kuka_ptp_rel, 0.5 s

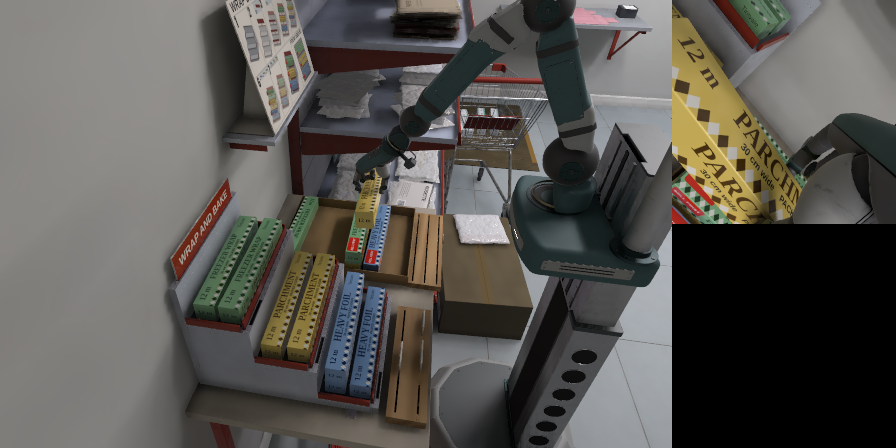R joints 8 16 130 0 -13, 512 -59 1136, -7 -12 -99, 100 3 -8, 25, tips 15 22 124, 15 78 125, 6 45 63. Torso joints 829. Base. Camera 407 986 1845, 15 -77 -62, -98 -19 -1

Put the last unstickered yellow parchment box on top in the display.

PTP_REL {A1 -10.08, A2 3.75, A3 -12.13, A4 6.41, A5 13.69}
GRIP(9.7)
